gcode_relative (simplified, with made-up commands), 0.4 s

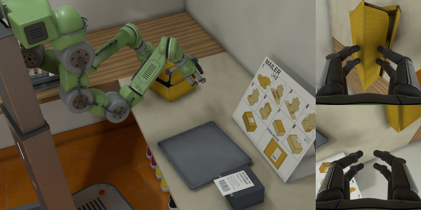R 580 -213 172, 58 5 -82, 40 85 33, 23, tips 18 -20 146, 18 20 146, -18 20 146, -18 -20 146. L 531 27 147, 54 5 -84, -84 -7 -54, 41, tips 19 29 145, 18 -28 146, -18 -28 146, -18 28 145. Base. Camera -310 -1411 1134, 40 70 -59, 83 -55 -10

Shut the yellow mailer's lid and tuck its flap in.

T1 G91 G1 X0.7 Y-0.1 Z-0.6 A0.1 B0.1 C0.0 S23.4
T2 G91 G1 X0.7 Y0.0 Z-0.8 A0.0 B0.0 C0.0 S38.8
